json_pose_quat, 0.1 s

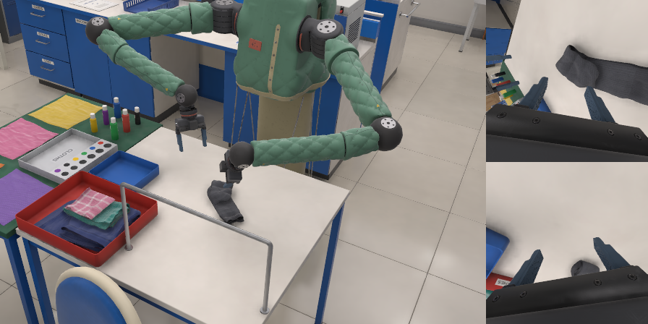R 551 -104 96, 17 24 -96, -82 57 0, 91. L 694 137 124, -35 -48 -80, 66 48 -58, 66. Base. Camera 2056 917 1242, -74 -39 -56, -49 87 4
{"right": {"position": [0.551, -0.104, 0.096], "rotation": [0.132, -0.456, 0.877, 0.070], "gripper": 0.091}, "left": {"position": [0.694, 0.137, 0.124], "rotation": [0.059, -0.406, -0.858, 0.309], "gripper": 0.066}, "base": [0.000, 0.000, 0.000]}

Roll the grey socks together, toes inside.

{"left": {"position": [0.685, 0.143, 0.130], "rotation": [-0.014, -0.405, -0.855, 0.325]}}
